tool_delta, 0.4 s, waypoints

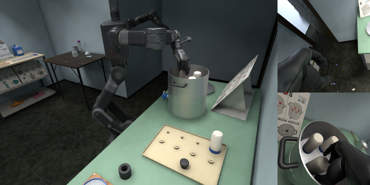R 247 398 962, 0 100 0, 32 0 -95, 37, tips 15 11 124, 15 83 126, 6 44 74, -10 41 65, -21 39 59. L 217 302 1596, 0 100 0, -100 0 -2, 26, tips 15 -26 124, 24 -67 125, 6 -67 125, -10 -41 66, -21 -39 60. Base. Camera 641, -4 48 88, 100 8 0

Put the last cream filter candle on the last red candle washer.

R501500459500500463501t500499500i500500500m500500500r500499501l501500500 L500500500500500500499t500500500i500499500m500500500r500500500l500500500 B500500500
